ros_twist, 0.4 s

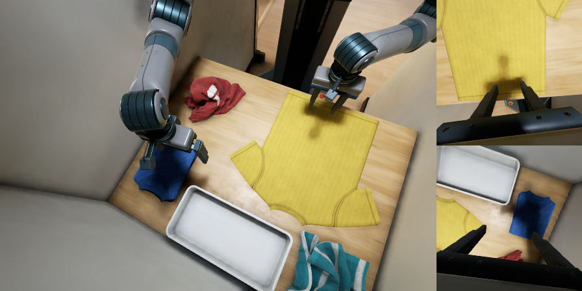R 657 -257 193, 0 0 -100, 0 -100 0, 128. L 344 110 75, 0 1 -100, -9 -100 -1, 62. Camera 789 -23 812, -27 -21 -94, -31 94 -12

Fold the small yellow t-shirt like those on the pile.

right_twist: {linear: {x: 0.000, y: 0.000, z: 0.000}, angular: {x: 0.00, y: 0.00, z: 0.00}}
right_gripper: {position: 0.128}
left_twist: {linear: {x: -0.073, y: -0.145, z: -0.036}, angular: {x: -0.02, y: 0.00, z: -0.08}}
left_gripper: {position: 0.045}
